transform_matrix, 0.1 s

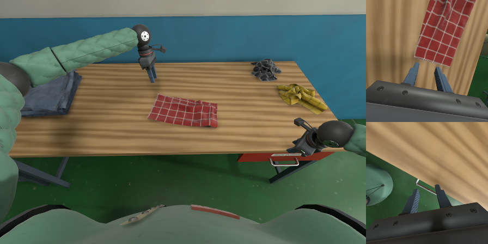R 443 -496 863, 26 -2 -97, 68 -70 20, 40. L 807 155 951, -22 -15 -96, -97 11 21, 40. Base. Head 0 54. Camera 133 -3 1495, 58 0 -82, 0 -100 0
right matrix: 0.683 0.683 0.259 0.443 0.711 -0.702 -0.022 -0.496 0.167 0.199 -0.966 0.863; gripper: 0.040
left matrix: -0.078 -0.972 -0.222 0.807 -0.982 0.113 -0.149 0.155 0.170 0.207 -0.964 0.951; gripper: 0.040
base: 0.000 0.000 0.000
head: -0.001 0.949

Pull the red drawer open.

right matrix: 0.571 0.753 0.327 0.416 0.800 -0.600 -0.015 -0.520 0.185 0.271 -0.945 0.843; gripper: 0.037
left matrix: -0.078 -0.972 -0.222 0.807 -0.982 0.113 -0.149 0.155 0.170 0.206 -0.964 0.951
head: 0.001 0.948
